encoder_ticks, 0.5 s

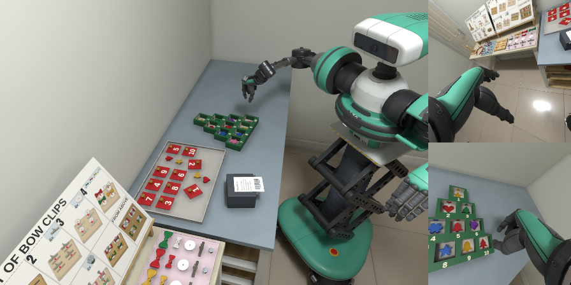R joints -42 66 52 139 43 -114 104, 306 -470 173, 0 0 -100, 6 -100 0, 11, tips 15 28 124, 16 65 125, 6 44 75, -10 40 66, -21 39 59. L joints 92 107 -51 129 98 -81 25, 365 379 360, -1 0 -100, -100 1 1, 96, tips 15 12 123, 21 -106 124, 4 -106 125, -13 -107 122, -28 -104 102. Torso joints 230. Base. Camera 982 585 928, -32 -69 -64, -91 42 0
1570,2802,2641,3624,2539,752,3231,11,15,28,124,16,65,125,6,44,75,-10,40,66,-21,39,59,3097,3270,1465,3515,3164,1129,2328,96,15,12,123,21,-106,124,4,-106,125,-13,-107,122,-28,-104,102,230,0,0,2048

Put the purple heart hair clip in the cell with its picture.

1577,2791,2640,3596,2515,801,3217,11,15,28,124,15,66,125,6,43,74,-10,40,66,-21,39,59,3097,3270,1465,3516,3164,1129,2329,96,15,12,123,21,-106,124,4,-106,125,-13,-107,122,-28,-104,102,230,0,0,2048
